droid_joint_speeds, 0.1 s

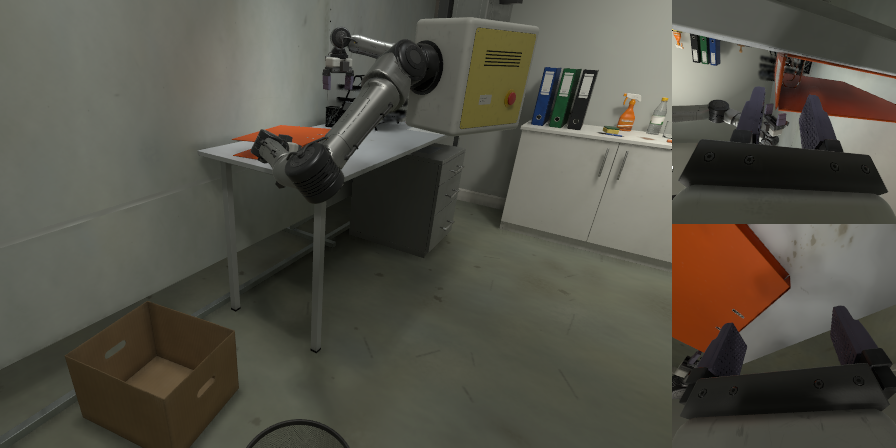R joints 91 7 -78 68 -94 102 -119, 597 17 988, 0 0 -100, 0 -100 0, 94. L joints -29 52 16 119 115 -49 111, 365 347 803, 49 -80 -34, 85 53 -1, 40. Torso joints 227. Camera -725 983 1120, 73 -55 -40, -58 -81 5

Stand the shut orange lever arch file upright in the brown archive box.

[0.01, 0.00, 0.00, -0.04, -0.01, 0.00, -0.03, 0.00, 0.59, 0.01, -0.86, -0.02, -0.41, 0.42, 0.23, 0.57, -0.001]
